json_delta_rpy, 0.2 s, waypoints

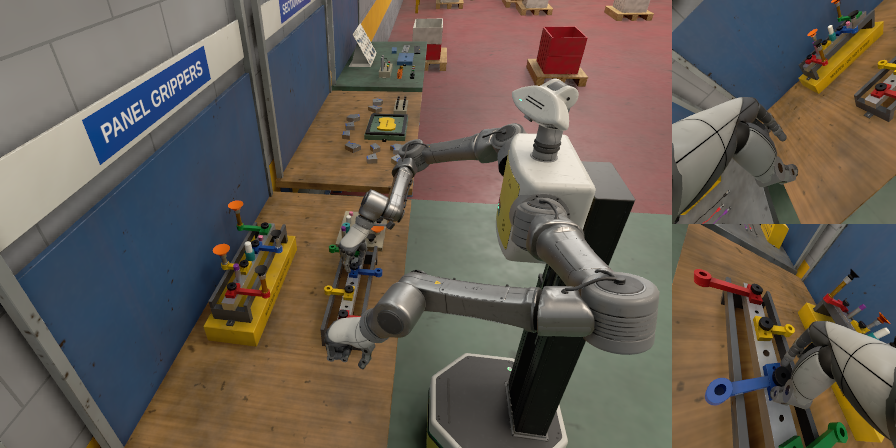R 581 4 114, 1 0 -100, 64 77 1, 21, tips 14 24 134, 17 76 136, 7 46 76, -11 43 68. L 502 552 333, 0 0 -100, -98 20 0, 26, tips 14 -21 134, 16 -80 136, 7 -47 80, -11 -44 71. Base. Camera 380 1150 1134, 18 -79 -58, -98 -18 -5

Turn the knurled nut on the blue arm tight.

{"right": {"position": {"x": -2.6, "y": -11.4, "z": 0.1}, "grip": 0.20, "thumb": {"thumb_x": 0.2, "thumb_y": 0.4, "thumb_z": 0.0}, "index": {"index_x": -0.1, "index_y": 0.0, "index_z": 0.0}, "middle": {"middle_x": -0.2, "middle_y": 0.5, "middle_z": 3.6}, "ring": {"ring_x": 0.0, "ring_y": 0.9, "ring_z": 3.0}}, "left": {"position": {"x": 0.0, "y": -0.4, "z": 0.2}, "rotation": {"roll": 0.1, "pitch": 0.0, "yaw": 0.0}, "thumb": {"thumb_x": -0.2, "thumb_y": 0.3, "thumb_z": 0.5}, "index": {"index_x": -0.6, "index_y": 0.3, "index_z": 0.0}, "middle": {"middle_x": 0.0, "middle_y": 0.1, "middle_z": 0.1}, "ring": {"ring_x": 0.0, "ring_y": -0.2, "ring_z": -0.4}}, "base": {"forward": 0.0, "left": -0.1, "turn_left": 0.0}}
